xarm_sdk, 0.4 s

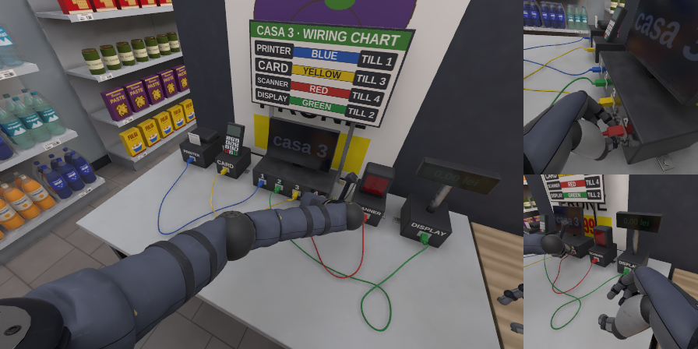R 441 -332 177, -3 65 -76, 98 17 10, 15, tips 14 26 124, 15 68 125, 7 43 74, -10 40 66, -21 39 59. L 709 68 47, 68 -1 -74, -3 -100 -1, 3, tips 12 -35 123, 16 -62 126, 7 -45 62, -10 -44 55, -22 -42 50. Base. Head 22 40. Camera 129 31 632, 71 29 -64, 38 -93 0
right.set_servo_cartesian([441.2, -332.2, 177.3, 172.2, -40.0, 105.1])
right.set_gripper_position(132)
right.move_thumb(14.5, 25.8, 124.5)
right.move_index(15.3, 68.3, 125.3)
right.move_middle(6.7, 43.1, 73.8)
right.move_ring(-9.7, 40.0, 66.1)
right.move_little(-21.2, 38.6, 59.4)
left.set_servo_cartesian([708.9, 68.1, 46.9, -179.0, -42.7, -2.4])
left.set_gripper_position(26)
left.move_thumb(11.9, -35.3, 123.5)
left.move_index(15.5, -61.5, 126.0)
left.move_middle(6.7, -45.0, 62.2)
left.move_ring(-10.4, -43.7, 55.4)
left.move_little(-21.9, -42.1, 50.0)
base.move(0.0, 0.0, 0.0)
head.move(22.0, 39.9)

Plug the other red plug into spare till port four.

right.set_servo_cartesian([441.1, -332.2, 177.4, 172.2, -40.0, 105.1])
right.set_gripper_position(130)
right.move_thumb(14.8, 26.2, 124.3)
right.move_index(14.8, 68.5, 125.3)
right.move_middle(6.7, 43.1, 73.9)
right.move_ring(-9.8, 39.9, 66.1)
right.move_little(-20.5, 38.8, 59.1)
left.set_servo_cartesian([708.0, 68.2, 46.6, -178.9, -42.6, -2.4])
left.set_gripper_position(49)
left.move_thumb(11.8, -33.1, 123.5)
left.move_index(15.5, -64.0, 126.1)
left.move_middle(6.7, -45.1, 62.6)
left.move_ring(-10.6, -43.4, 55.5)
left.move_little(-22.1, -42.0, 49.9)
base.move(0.1, 0.0, 0.0)
